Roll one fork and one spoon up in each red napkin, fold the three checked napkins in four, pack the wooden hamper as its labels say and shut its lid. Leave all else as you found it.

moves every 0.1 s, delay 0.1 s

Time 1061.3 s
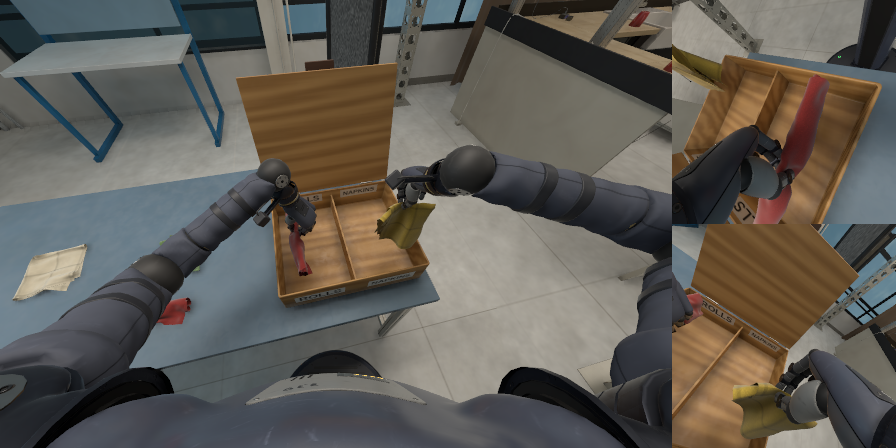C555 R547605342500600500490500599000t516543622i521557625m504557625r487552622l472554610e625562286 L473641347462590520412458523000t517459623i522443626m504444625r487449622l473448609e416603293 E500554

hold
hold
hold
hold
hold
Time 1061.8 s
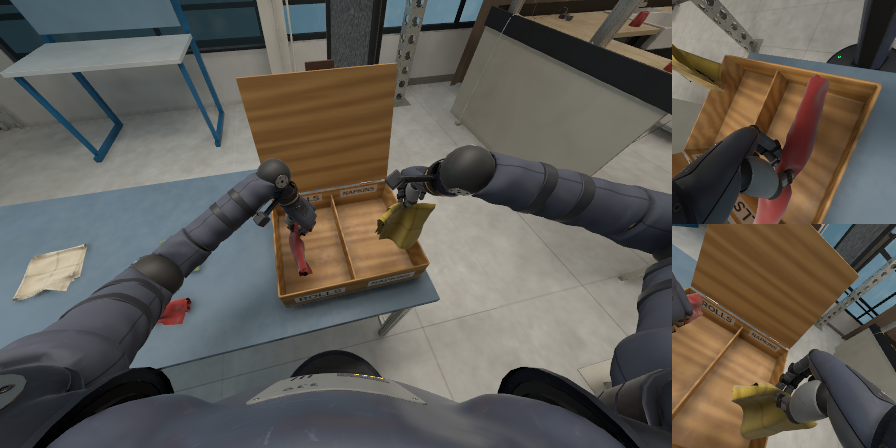C555 R547605342500600500490500599000t516543622i521557625m504557625r487552622l472554610e625562286 L473641347462590520412458523000t517459623i522443626m504444625r487449622l473448609e416603293 E500554

hold
L498505500499500501500
L496510500499500502500
L495513500500500503500
L495514500500500503500
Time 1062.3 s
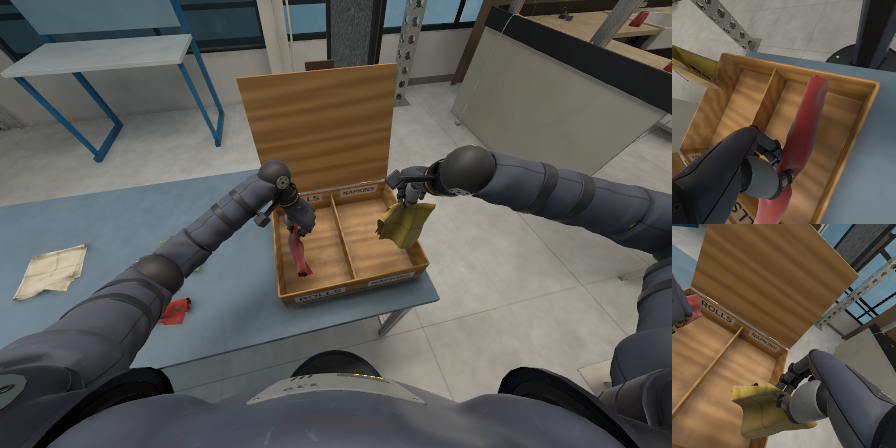C555 R547605342500600500490500599000t516543622i521557625m504557625r487552622l472554610e625562286 L472644347461590519413457523000t517459623i522443626m504444625r487449622l473448609e417603293 E500554

L496515501499500503500
L498516501499500503500
L499517501500500503500
L500518500500500503500
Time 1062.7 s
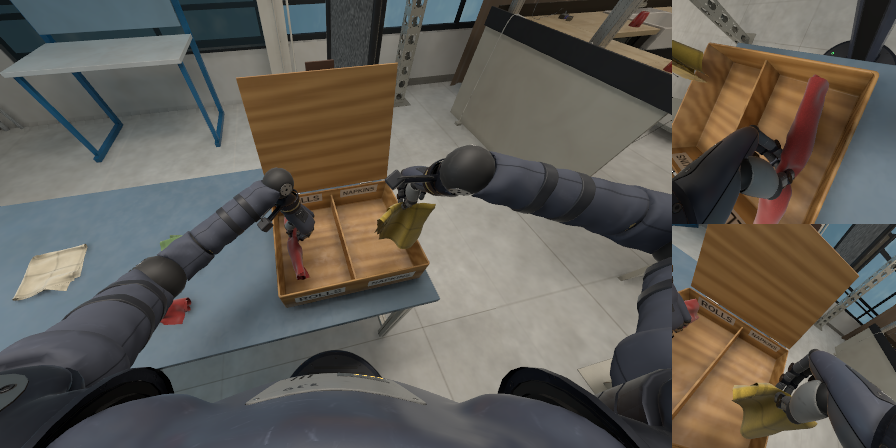C555 R547605342500600500490500599000t516543622i521557625m504557625r487552622l472554610e625562286 L471650347456588518415453524000t517459623i522443626m504444625r487449622l473448609e418604293 E500554

L502518500
L504518501
L508518502500500499500
L512517502501500497500
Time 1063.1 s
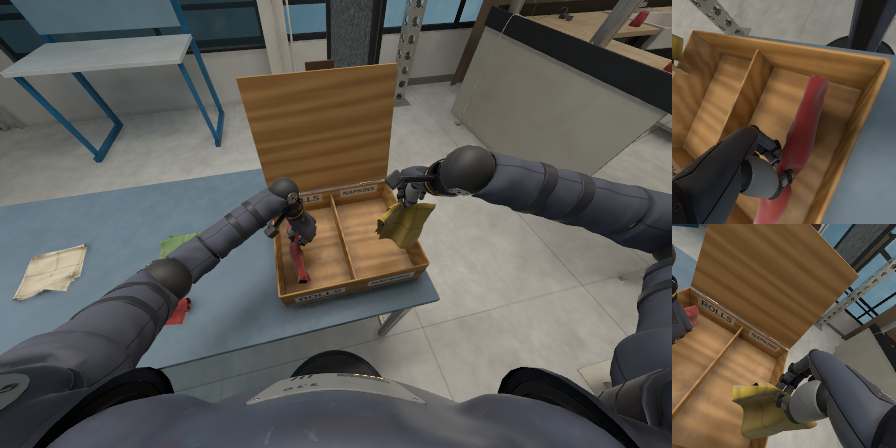C555 R547605342500600500490500599000t516543622i521557625m504557625r487552622l472554610e625562286 L471658348454587518416451524000t517459623i522443626m504444625r487449622l473448609e420606292 E500554

L513514503502500494500
L512511503502500492500
L511509503502500492500
L511508502502500492500
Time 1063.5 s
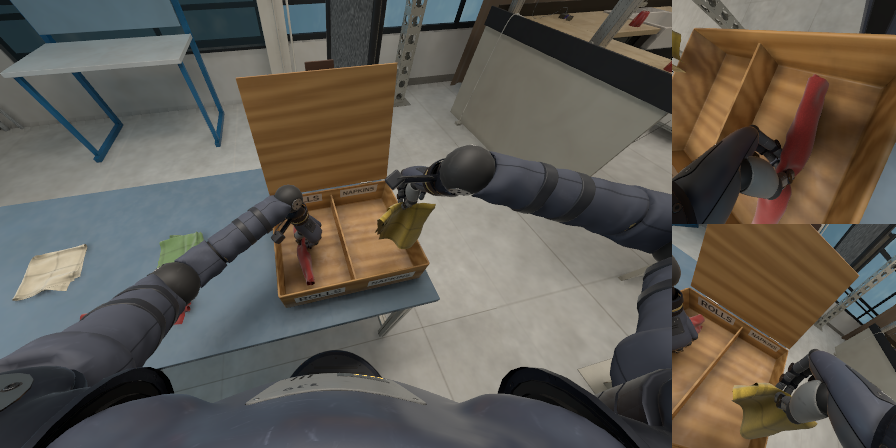C555 R547605342500600500490500599000t516543622i521557625m504557625r487552622l472554610e625562286 L476665349461590519413457523000t517459623i522443626m504444625r487449622l473448609e423608291 E500554

L511507502503500492500
L510506502503500492500
L509505502502500492500
L508504502502500492500
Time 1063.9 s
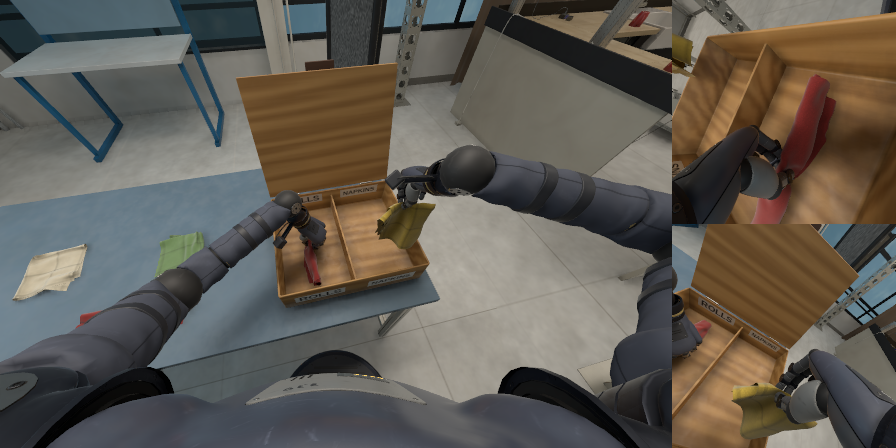C555 R547605342500600500490500599000t516543622i521557625m504557625r487552622l472554610e625562286 L482668350471593522408467522000t517459623i522443626m504444625r487449622l473448609e424611288 E500554

L508504502502500493500
L507504501502500493500
L507503501502500493500
L505502501502500494500
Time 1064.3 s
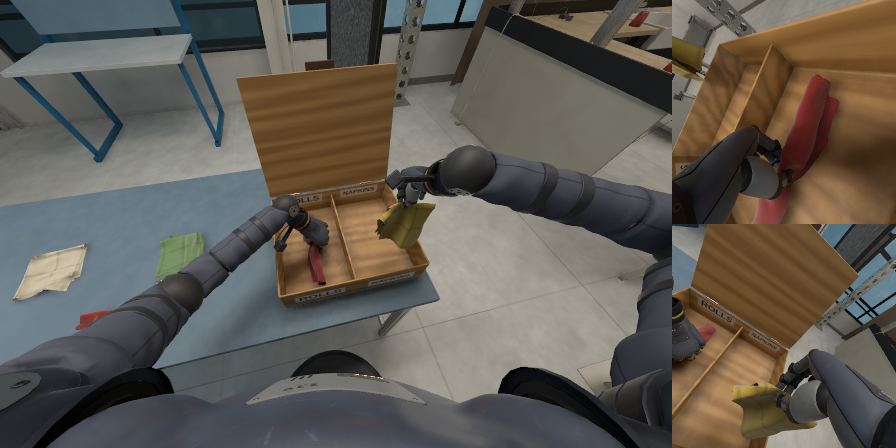C555 R547605342500600500490500599000t516543622i521557625m504557625r487552622l472554610e625562286 L486670351482595524405477521000t517459623i522443626m504444625r487449622l473448609e424612286 E500554

L505502501501500494500
L504501501501501495500
L504501501501500495500
L503500501501500496500
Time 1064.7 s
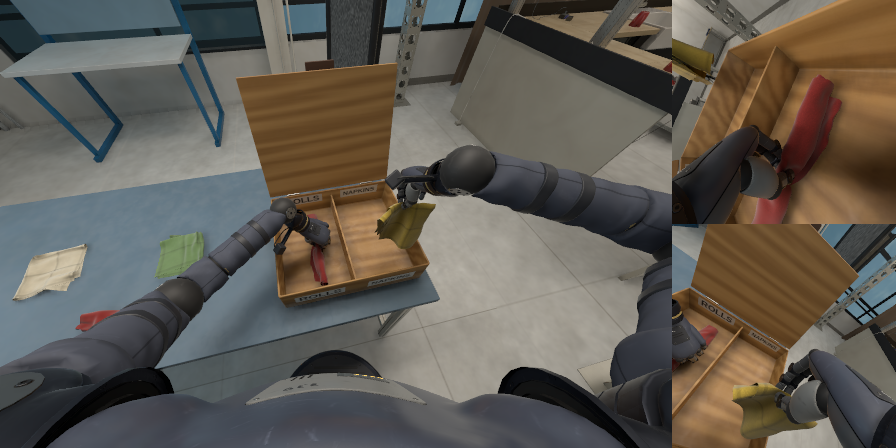C555 R547605342500600500490500599000t516543622i521557625m504557625r487552622l472554610e625562286 L488671352490596526403485521000t517459623i522443626m504444625r487449622l473448609e424614285 E500554

L502500500
hold
hold
hold
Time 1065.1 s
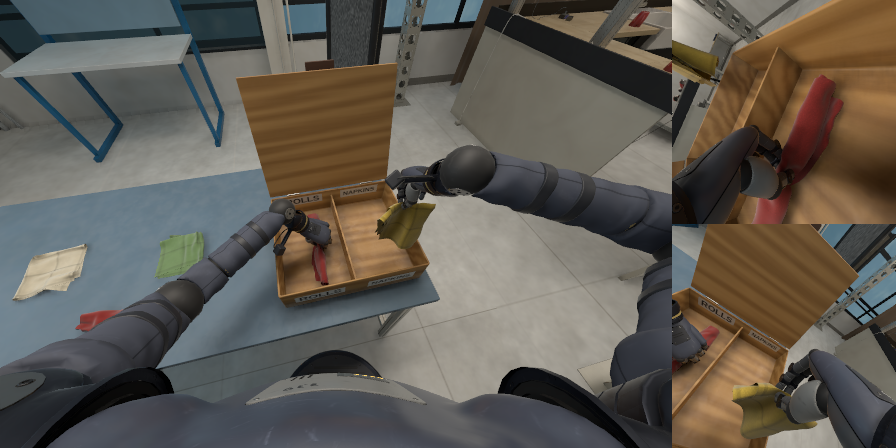C555 R547605342500600500490500599000t516543622i521557625m504557625r487552622l472554610e625562286 L489671352494596527403488521000t517459623i522443626m504444625r487449622l473448609e424614284 E500554

hold
hold
L499500499
hold
hold
